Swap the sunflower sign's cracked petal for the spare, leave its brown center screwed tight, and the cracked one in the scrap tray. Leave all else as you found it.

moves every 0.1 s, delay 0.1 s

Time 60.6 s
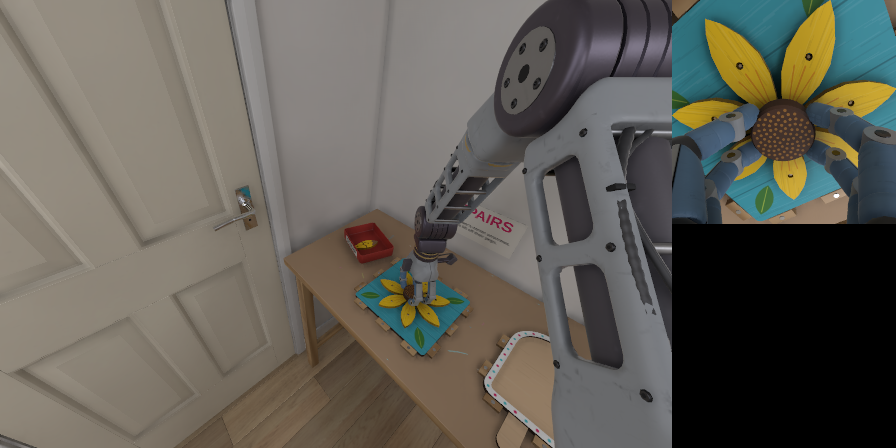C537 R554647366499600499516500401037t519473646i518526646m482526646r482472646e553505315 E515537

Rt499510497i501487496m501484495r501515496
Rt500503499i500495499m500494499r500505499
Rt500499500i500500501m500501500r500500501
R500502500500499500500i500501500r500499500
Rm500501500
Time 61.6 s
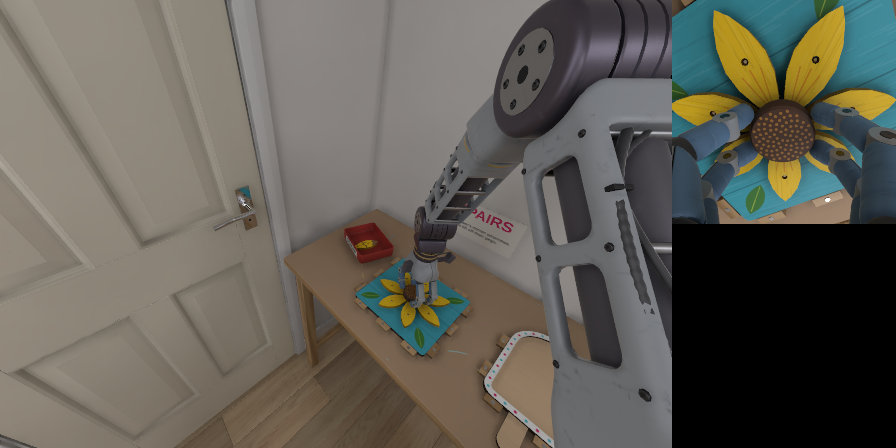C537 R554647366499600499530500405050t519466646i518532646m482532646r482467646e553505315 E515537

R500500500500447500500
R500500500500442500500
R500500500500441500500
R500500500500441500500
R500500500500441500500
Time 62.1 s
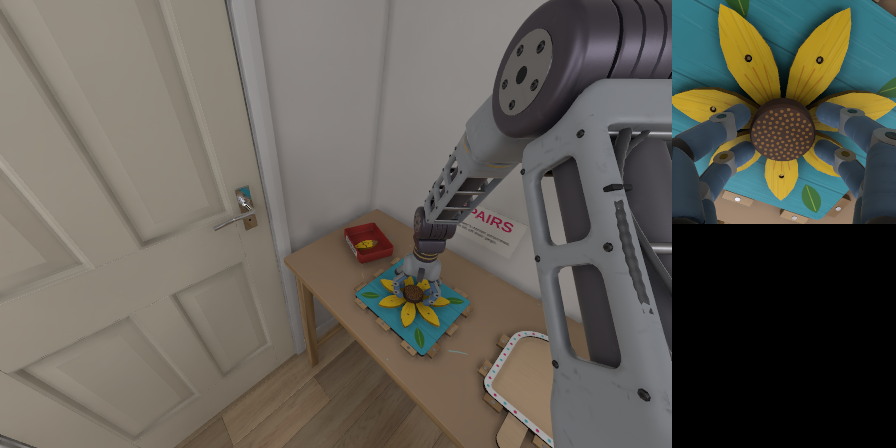C537 R555647366500600499597500475054t519465646i518535646m482535646r482465646e552505316 E515537

R500500500500441500500
R500499500500441500500
R500499500500441500500
R500500500500441500500
R500500500500441500500
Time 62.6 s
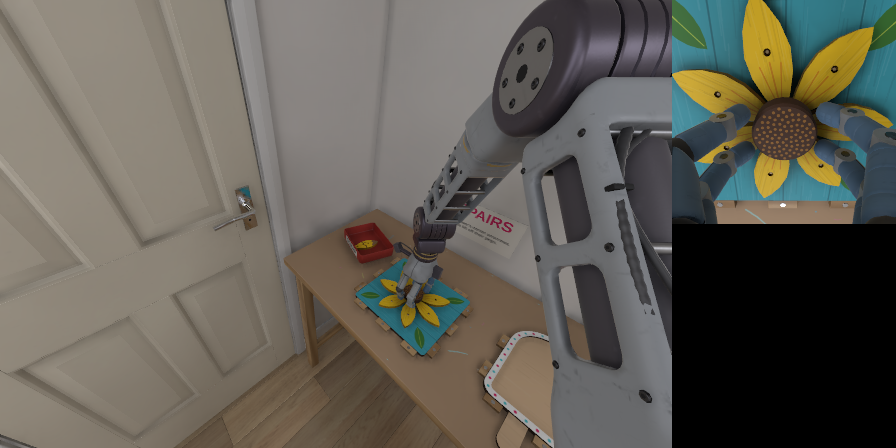C537 R554647366501600500566500576054t519465646i518535646m482535646r482465646e552505315 E515537

R500500500500441500500
R500500500500441500500
R500500500500441500500
R500500500500441500500
R500500500500441500500
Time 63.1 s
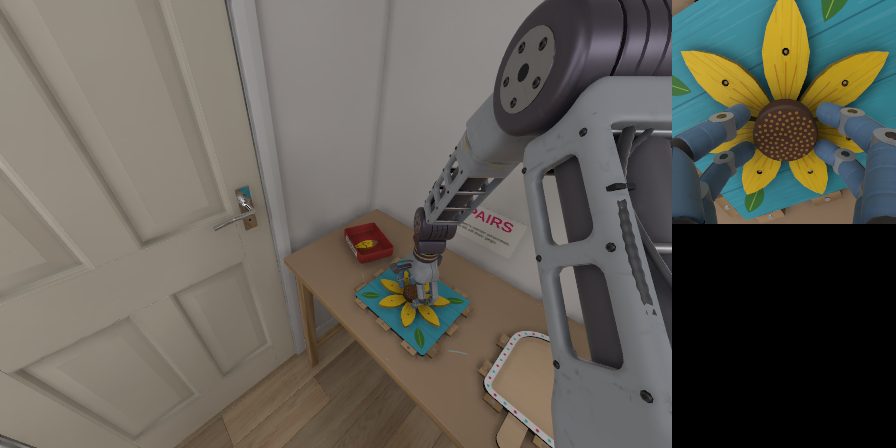C537 R554647366500600501461499592054t519465646i518535646m482535646r482465646e552505315 E515537

R500500500500441500500
R500500500500441499500
R500500500500440499500
R500500500500440500500
R500500500500441500500
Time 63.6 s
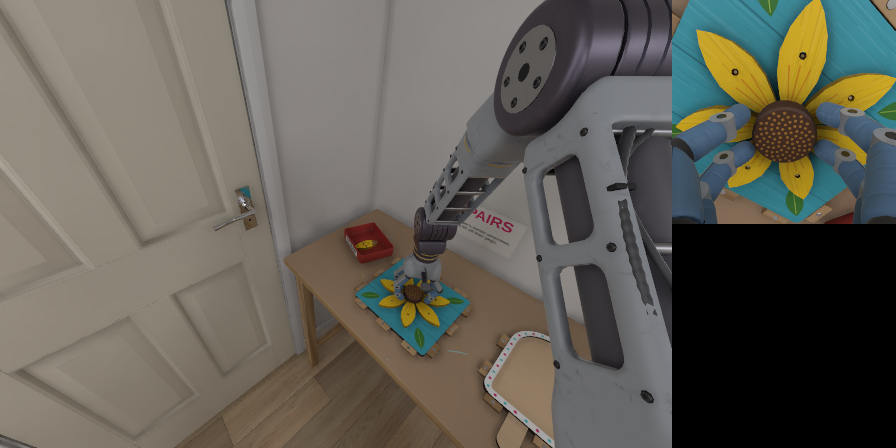C537 R554647366500600501400500505054t519465646i518535646m482535646r482465646e552504315 E515537

R500500500500441500500
R500500500500441499500
R500500500500442499500
R500500500500448500500
R500500500500458500500
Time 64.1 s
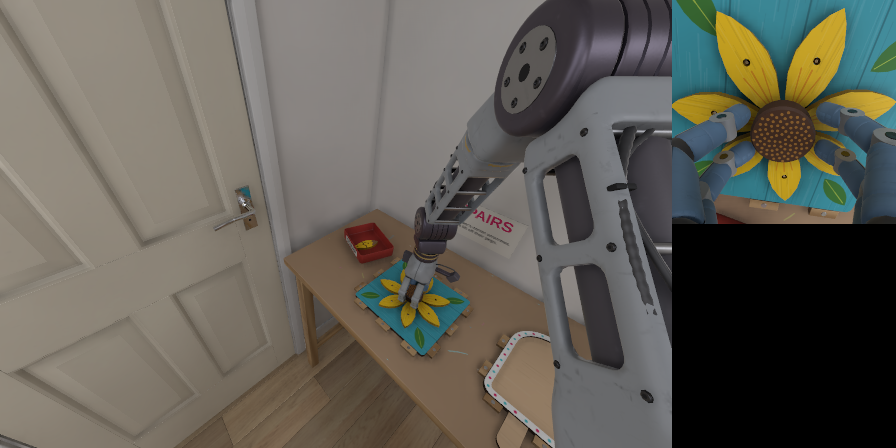C537 R554647366500600500449500414054t519465646i518535646m482535646r482465646e553505315 E515537

R500500500500476500500
R500500500500491500500
hold
hold
R500499500t499501500i500499500m500499500r500501500
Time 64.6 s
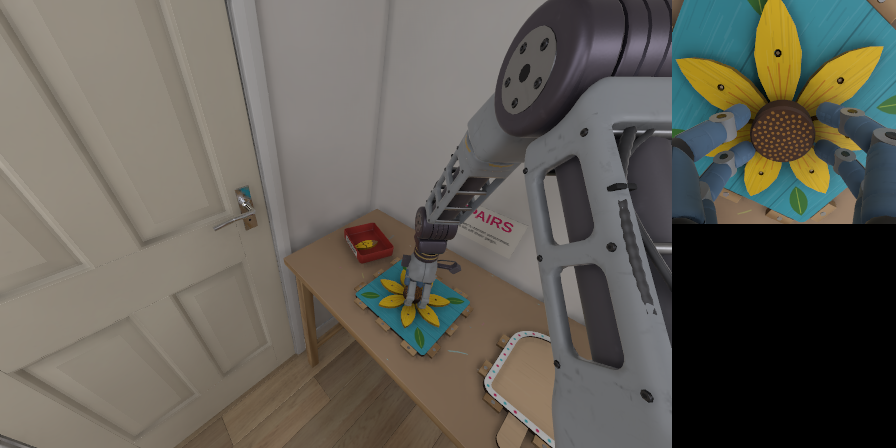C537 R555647366499600500478500403054t519465646i518535646m482535646r482465646e553505315 E515537

R500499501499501499500t499504500i500496500m500495500r500505500
hold
R499500501500503500500t500504500i500495500m500495500r500505500
R499499500500513500500t500501500i500499500m500500501r500500501
R500500500500526500500t500508499i500489498m500488498r500511498
